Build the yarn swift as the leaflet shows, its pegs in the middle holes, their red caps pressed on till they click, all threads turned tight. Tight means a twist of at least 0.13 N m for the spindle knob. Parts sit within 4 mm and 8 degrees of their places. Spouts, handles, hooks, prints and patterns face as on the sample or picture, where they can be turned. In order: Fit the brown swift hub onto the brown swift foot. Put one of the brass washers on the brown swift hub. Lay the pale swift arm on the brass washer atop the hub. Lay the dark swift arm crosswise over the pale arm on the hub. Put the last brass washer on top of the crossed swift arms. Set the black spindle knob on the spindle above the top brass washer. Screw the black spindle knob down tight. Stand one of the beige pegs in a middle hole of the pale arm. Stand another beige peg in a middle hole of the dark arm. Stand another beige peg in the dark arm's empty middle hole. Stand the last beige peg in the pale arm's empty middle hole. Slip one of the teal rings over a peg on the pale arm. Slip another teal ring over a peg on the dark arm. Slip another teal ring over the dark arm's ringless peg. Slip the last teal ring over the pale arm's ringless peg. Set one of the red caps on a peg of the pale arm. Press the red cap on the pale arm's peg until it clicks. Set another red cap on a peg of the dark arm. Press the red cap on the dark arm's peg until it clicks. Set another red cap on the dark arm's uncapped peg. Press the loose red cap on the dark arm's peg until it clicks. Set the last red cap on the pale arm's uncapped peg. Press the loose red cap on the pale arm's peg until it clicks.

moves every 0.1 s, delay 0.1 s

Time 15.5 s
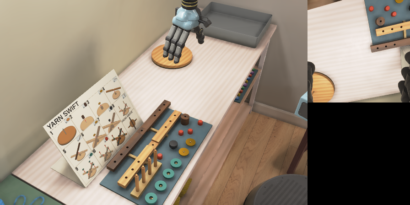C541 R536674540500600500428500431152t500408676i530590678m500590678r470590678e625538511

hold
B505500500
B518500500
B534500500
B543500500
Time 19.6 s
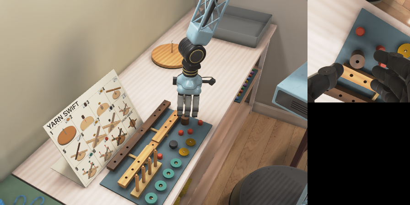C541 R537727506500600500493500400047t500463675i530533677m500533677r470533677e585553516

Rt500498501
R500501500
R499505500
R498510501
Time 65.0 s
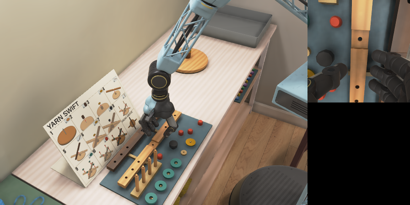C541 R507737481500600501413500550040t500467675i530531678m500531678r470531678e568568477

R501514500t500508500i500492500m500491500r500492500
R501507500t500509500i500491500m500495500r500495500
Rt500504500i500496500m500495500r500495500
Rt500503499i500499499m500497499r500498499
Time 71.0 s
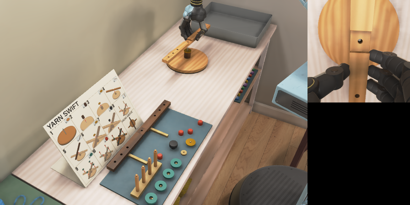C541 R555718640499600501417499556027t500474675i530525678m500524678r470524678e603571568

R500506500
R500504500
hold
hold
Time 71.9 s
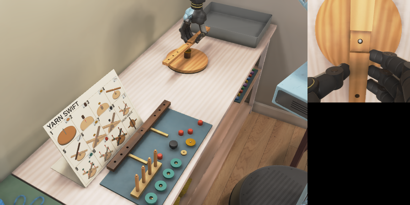C541 R555721640498600501418498557027t500474675i530525678m500524678r470524678e603573569

R500513500
R500512500
R500509499
R500505499
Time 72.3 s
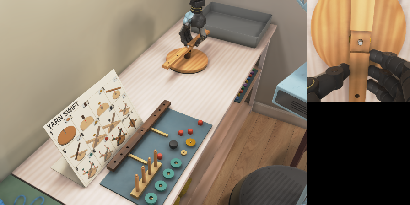C541 R555727640498600501418498557027t500474675i530525678m500524678r470524678e602576571

hold
hold
R500500500t500516495i500490497m500489497r500490498
Rt500506498i500496499m500496499r500497499
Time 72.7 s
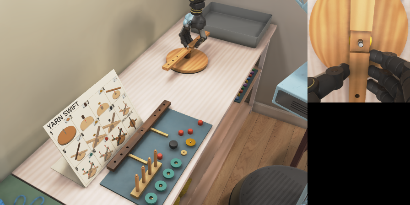C541 R555728640498600501418498557027t500474675i530525678m500524678r470524678e602577571

Rt500499500i500501500m500501500r500501500
hold
Ri500501500m500501500r500501500
Rt500499500i500501500m500501500r500501500
Rt500497500i500503500m500503500r500503500
Rt500494500i500506500m500507500r500506500
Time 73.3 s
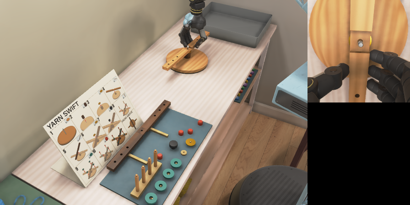C541 R555728640498600501418498557032t500471675i530527678m500527678r470527678e602577572

Rt500494500m500505500r500505500
Rt500496500
hold
hold
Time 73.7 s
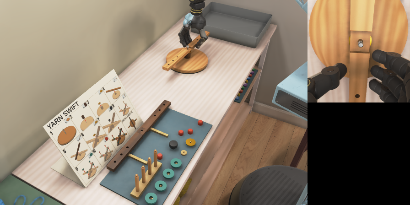C541 R555728640498600500418498557043t500466675i530532678m500532679r470532678e602577572

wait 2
R500489500
R500477499
R497460493
R493453484500499500500t500501501i500498500m500499500r500499500
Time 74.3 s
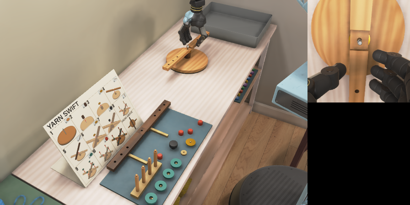C541 R555723640498600501418498557043t500465675i530532678m500532679r470532678e603574570

R484465466500495500500t500501500i500499500m500498500
R478485450500489499500t500505499i500497499m500496499r500497499
R475499447500483499500t500501500i500499500m500499500r500499500
R478503452499479499500
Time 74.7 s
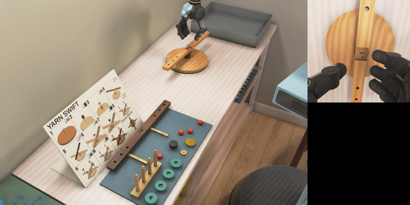C541 R549710626497600501413497550041t500467676i530531678m500530678r470531678e604562559

R482504459499476499500
R483504462499476499500m500501500
R483503463500476500500
R484503464500476500500
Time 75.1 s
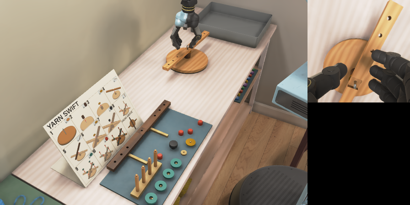C541 R540711608499600500402499518040t500467676i530531678m500530678r470531678e601559553

R484503465500476499500
R484503465499476499500
R484503464499476500500
R484503465500476500500
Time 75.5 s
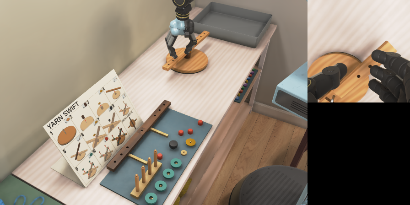C541 R533713592500600500402500482041t500467676i530531678m500531678r470531678e599558550

R484503464500476500500
R483504464500476500500
R484503465500477500500e490501489
R484503464500477499500
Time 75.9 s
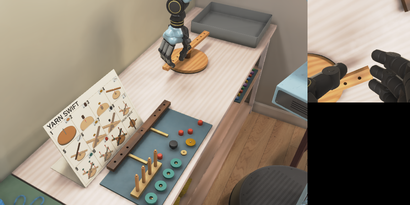C541 R527714577500600500414500449041t500467676i530531678m500531678r470531678e597558547

R484503463500476499500
R484504464500476500500
R485503465500476500500
R484503464500476500500
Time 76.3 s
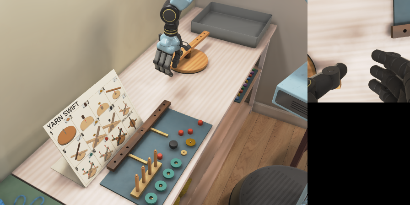C541 R520716561501600500438501422041t500467676i530531678m500531678r470531678e592559542

R484503464500476500500
R484504465500476500500
R484503464501476500500
R484503464501477500500
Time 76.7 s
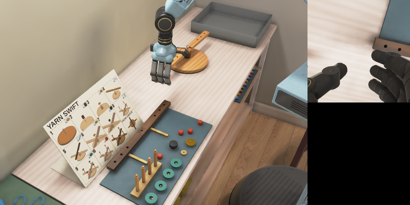C541 R513717546501600501470501405041t500467676i530531678m500531678r470531678e588560539

R484503464500477501500
R484503465500476501500
R484503464500476500500
R484503463500476500500
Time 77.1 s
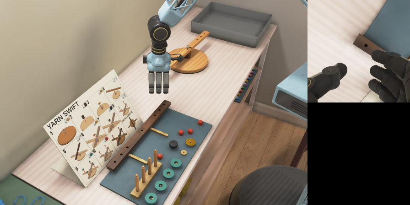C541 R506718531500600502505502400041t500467676i530531678m500531678r470531678e583563535

R484503465500476500500
R485503465500476500500
R485504464500476501500
R483503464500476501500
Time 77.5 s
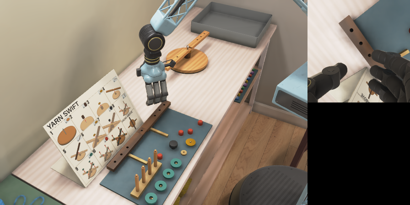C541 R500720515500600503540502408041t500467676i530531678m500531678r470531678e578567531

R484503464500477501500
R484504463500477501500
R482504459500476501500
R479505454500478500500
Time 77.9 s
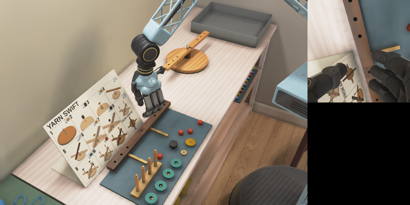C541 R492721499498600502569503428041t500467676i530531678m500531678r470531678e572572527

R477509449500483500500
R478515450500489501500
R485520466500495501500
R493520485
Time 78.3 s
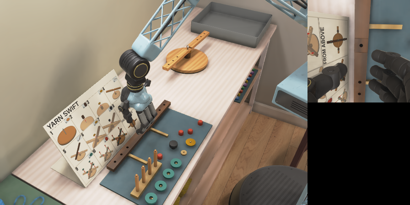C541 R483726479498600502586503448041t500467676i530531678m500531678r470531678e563582518

R499513497
hold
hold
R500499501
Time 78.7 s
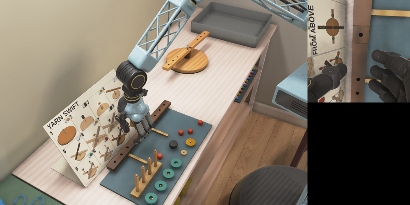C541 R482731474498600502586503449041t500467676i530531678m500531678r470531678e559586515

hold
hold
hold
R501506500
R501512500
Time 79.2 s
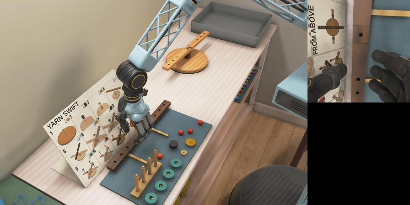C541 R481731475497600502586503449041t500467676i530531678m500531678r470531678e560586515

R501518500
R501521500t500502500i500498500m500498500r500498500
R501520500t500505500i500495500m500494500r500495500
R500514501t500508500i500495500r500492500
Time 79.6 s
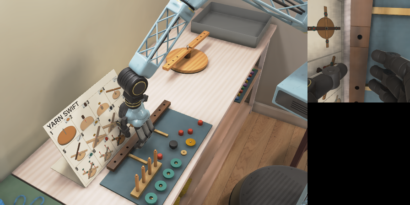C541 R482740474498600502586503449039t500468676i530530678m500530678r470530678e557590515

R501507501t500505500i500495500m500494500r500495500
Rt500501500i500495500m500494500r500495500
Rt500501500i500499500m500499500r500499500
R500501500t500510497i500496499m500496498r500495499
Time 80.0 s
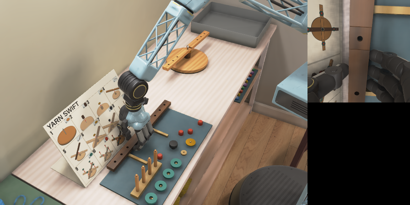C541 R482742475497600502586503449031t500471676i530525678m500525679r470525678e556592514

Rt500520493i500493497m500492497r500492497
Rt500526490i500489496m500488496r500488496
Ri500489496
Ri500488496m500487496r500487496
R500499500
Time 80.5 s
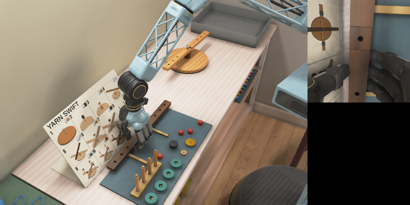C541 R482742475497600502586503449028t500473675i530525678m500524678r470524678e556593514

R500492500
R501482501
R502467504
R503455511
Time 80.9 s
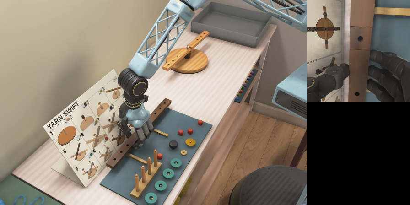C541 R482738475497600502586503449028t500473675i530525678m500524678r470524678e557590515

R508456526501499500500
R514466541
R517480551
R518489556
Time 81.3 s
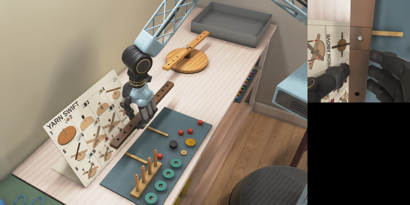C541 R486721488496600503586504450028t500473675i530525678m500524678r470524678e566578522

R519494558
R520495558
R520495558
R519495558
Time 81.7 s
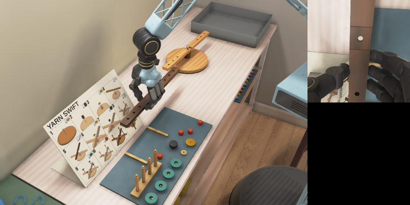C541 R494719512497600502586504450028t500473675i530525678m500524678r470524678e576572536

R519495557
R519496557
R519495557
R519495558
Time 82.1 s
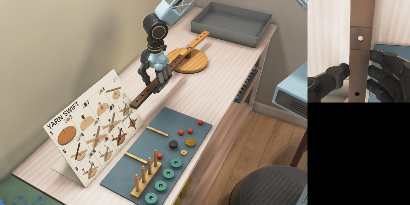C541 R502717537497600502586504450028t500473675i530525678m500524678r470524678e587570549

R519494557501502500500
R519495556501505500500
R516495549500511500500
R514496541500517500500
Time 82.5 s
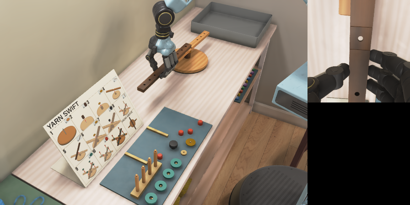C541 R510715561497600503584504446028t500473675i530525678m500524678r470524678e597569560

R512497535501520499500
R511497531501521499500
R509497530500521500500
R510497530500521500500
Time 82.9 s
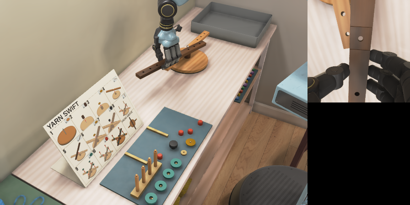C541 R515714576498600503564504423028t500473675i530525678m500524678r470524678e602568564

R511497530501520500500
R510498530501520499500
R510497529501520499500
R510497530501521500500
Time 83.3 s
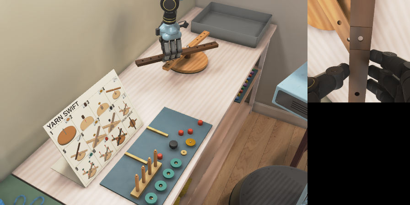C541 R519713589499600504538504408028t500473675i530525678m500524678r470524678e604568565

R510497530500521500500
R510497530500520500500
R510498530500521500500
R510497530501521500500
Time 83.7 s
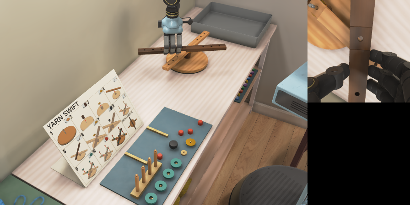C541 R523712602500600504508504400028t500473675i530525678m500524678r470524678e606568567

R510497530501520499500
R510497529500520500500
R510497530500521500500
R510497530500521500500
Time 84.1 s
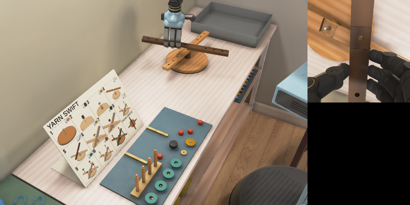C541 R527711615501600504477504403028t500473675i530525678m500524678r470524678e607570569

R510497531500520499500
R511498533500519499500
R513503536500515500500
R513510536501510500500
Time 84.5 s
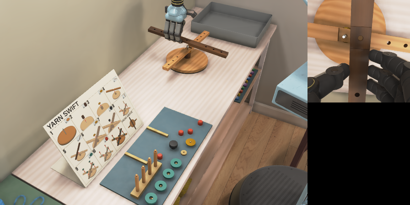C541 R532710629503600503450504414028t500473675i530525678m500524678r470524678e607573572

R509515524501505500500
R503516509
R499509501
R500503500
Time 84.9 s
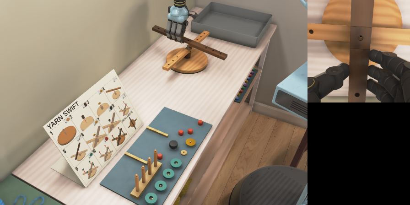C541 R535716637503600504444504417028t500473675i530525678m500524678r470524678e607579577

hold
hold
hold
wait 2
R499504500497500498500
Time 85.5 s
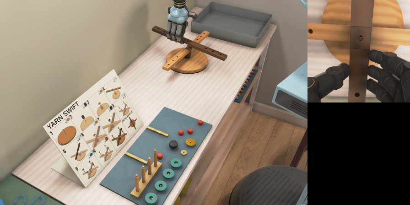C541 R535717637502600504444505417028t500473675i530525678m500524678r470524678e607579577

R499508501496501497500
R499512501496501496500
R499511500497500497500
R499510500498500498500
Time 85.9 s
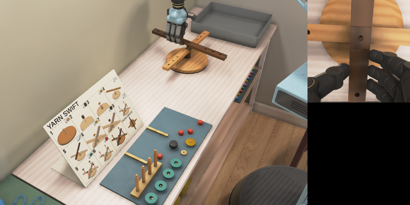C541 R535720638506600500444503417028t500473675i530525678m500524678r470524678e605584579

R500508501
R500504501
hold
hold
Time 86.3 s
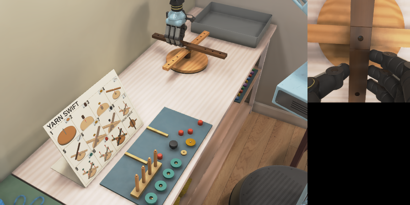C541 R534723638508600498444503417028t500474675i530524677m500524678r470524678e603588580

R501499500
R501496500
R500493500
R500492500
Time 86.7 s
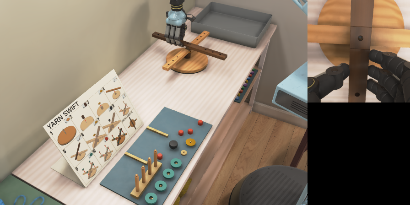C541 R534722638508600498444503417028t500473675i530525678m500524678r470524678e604588580

hold
hold
hold
R500499500
hold
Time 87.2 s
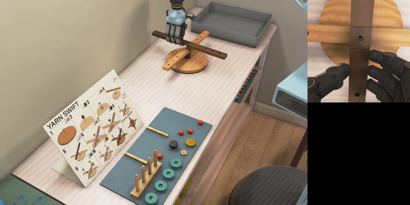C541 R534720638508600498444503417028t500473675i530525678m500524678r470524678e604586580

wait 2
R501499500498500501500
R502500500497500502500
R502502500497500502500
R501504499
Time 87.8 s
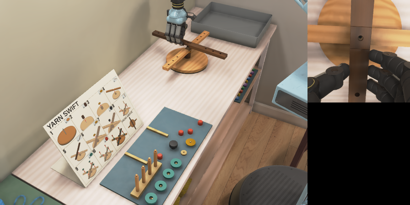C541 R535721638506600495444499417028t500473675i530525678m500524678r470524678e606587581

R500505500
R500505500
hold
hold
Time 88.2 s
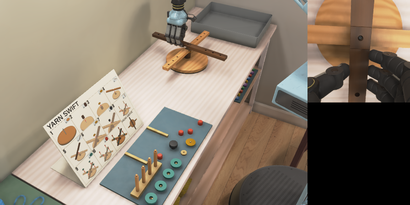C541 R535723638505600495444498417028t500473675i530525678m500524678r470524678e606588582

hold
R500501500
R500503500
R501505500
R501505500
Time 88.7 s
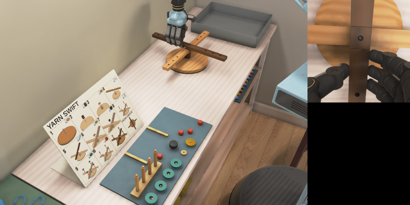C541 R535724638505600495444498417028t500473675i530525678m500524678r470524678e606589582

R500505500
R500505500
R500505499
R500505500
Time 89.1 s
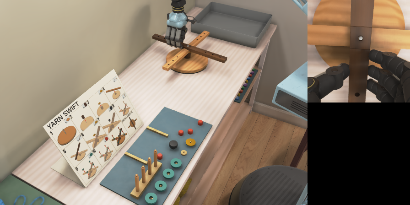C541 R535726638505600495444498417028t500473675i530525678m500524678r470524678e605590583

R500505500
hold
hold
hold
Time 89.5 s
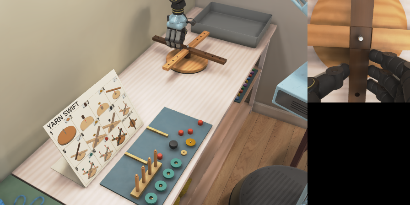C541 R535728638505600495444498417028t500473675i530525678m500524678r470524678e605591583

hold
R501500500t500517494i500491498m500490497r500490497
Rt500506498i500497499m500497499r500496499
Rt500499500i500501500m500501500r500501500
hold
Ri500501500m500501500r500501500
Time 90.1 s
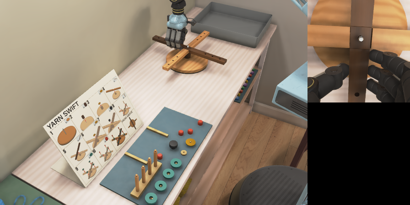C541 R535728638505600495444498417031t500472676i530526678m500526678r470525678e605591583

Rt500499500m500501500r500501500
Rt500497500i500503500m500503500r500503500
Rt500494500i500506500m500506500r500507500
Rt500494500r500506500
Rt500496500i500503500r500504500
Rt500499500i500501500
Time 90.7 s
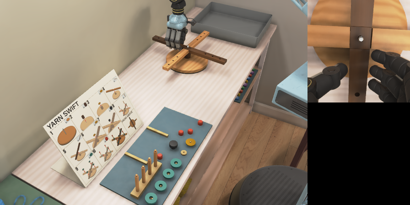C541 R535728638505600495444498417041t500467676i530531678m500531678r470531678e605591583

hold
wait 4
R500495500
R500490500
R500482500
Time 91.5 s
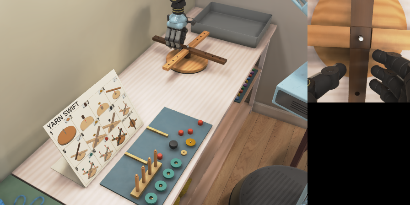C541 R535727638505600495444498417044t500466676i530532678m500532678r470532678e605591583

R500478500
R500481500
R500487500
R500494500
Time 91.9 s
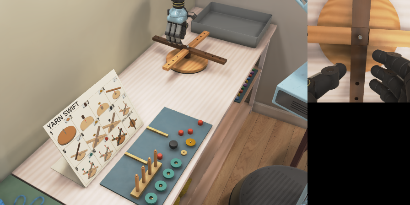C541 R535719638505600495444498417044t500466676i530532678m500532678r470532678e607586581

hold
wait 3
Rt500497501i500505501m500503501r500505501
Rt500484505i500521503m500517504r500520503
Rt500462505i500553501m500536504r500552501
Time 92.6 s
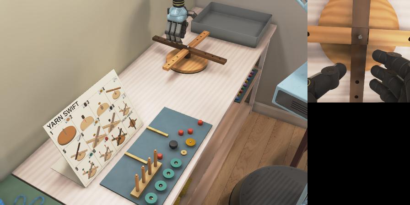C541 R535718638505600494444498417044t500465676i530533678m500533678r470533678e607586581

Rt500448500i500581482m500544501r500580482
Rt500455496i500568477m500542496r500568477
Rt500471494i500535483r500535483
Rt500488495i500515490r500514490
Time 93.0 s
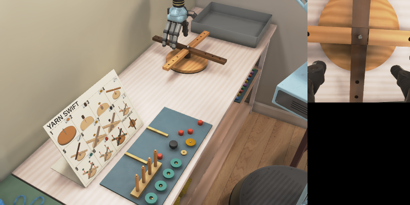C541 R535718638505600494444498417135t500420680i530608669m500578682r470607670e607586581

Rt500496498i500508494r500508494
hold
R500496499t500502499m500497499r500504497
R500490499t500506500m500494500
